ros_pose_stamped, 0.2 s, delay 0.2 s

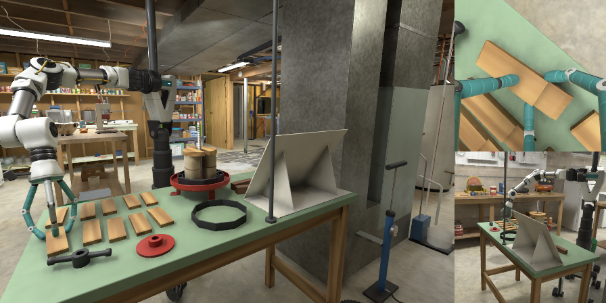R 360 -778 19, 32 -12 -94, -88 34 -34, 41, tips 0 -24 198, 26 13 199, -25 13 199. Base. Camera 1053 -1045 342, -47 86 -18, 88 48 -1
pose: {position: {x: 0.3600, y: -0.7776, z: 0.0190}, orientation: {x: -0.556, y: 0.813, z: -0.143, w: 0.097}}
gripper: {position: 0.0413}
thumb: {thumb_x: 0.0000, thumb_y: -0.0238, thumb_z: 0.1981}
index: {index_x: 0.0261, index_y: 0.0133, index_z: 0.1988}
middle: {middle_x: -0.0251, middle_y: 0.0125, middle_z: 0.1990}
base: {forward: 0.0000, left: 0.0000, turn_left: 0.000}

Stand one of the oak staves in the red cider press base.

pose: {position: {x: 0.3192, y: -0.7580, z: 0.0729}, orientation: {x: -0.556, y: 0.813, z: -0.143, w: 0.098}}
gripper: {position: 0.0415}
thumb: {thumb_x: 0.0000, thumb_y: -0.0271, thumb_z: 0.1999}
index: {index_x: 0.0231, index_y: 0.0141, index_z: 0.1998}
middle: {middle_x: -0.0239, middle_y: 0.0139, middle_z: 0.1999}
base: {forward: 0.0002, left: -0.0001, turn_left: 0.000}
